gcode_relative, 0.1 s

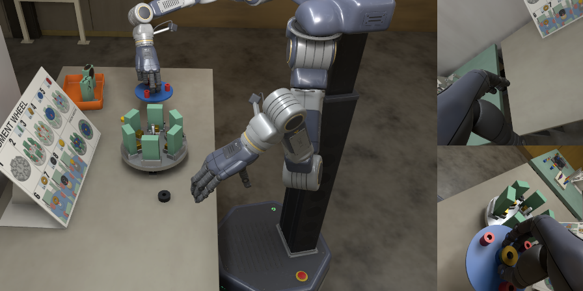R 431 -201 158, 0 -1 -100, -5 100 -1, 27, tips 15 25 124, 25 66 125, 5 67 125, -10 41 57, -22 41 52. L 341 419 275, 0 0 -100, -100 0 0, 96, tips 15 12 123, 21 -106 124, 4 -106 125, -13 -107 122, -28 -104 102. Base. Camera 527 1099 987, -19 -74 -64, -98 22 4

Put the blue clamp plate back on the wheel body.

T1 G91 G1 X2.6 Y17.4 Z15.3 A0.0 B0.0 C-0.7 S12.0
